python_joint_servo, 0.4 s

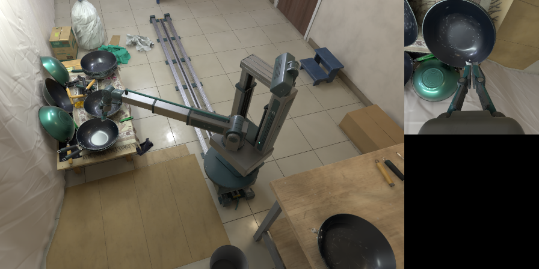R joints 56 94 217 195 15 -79 -49, 616 -739 297, 36 -7 -93, 14 99 -2, 1. Torso joints 214. Base. Camera 997 644 1827, -43 -43 -79, -75 66 5
arm.servo_j([0.981, 1.645, 0.217, 0.195, 0.268, -1.381, -0.860])
arm.gripper.move(0.001)
torso.move(0.214)
base.move(0.000, 0.000, 0.000)

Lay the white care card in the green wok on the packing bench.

arm.servo_j([0.871, 1.703, 0.204, 0.183, 0.256, -1.396, -0.774])
arm.gripper.move(0.000)
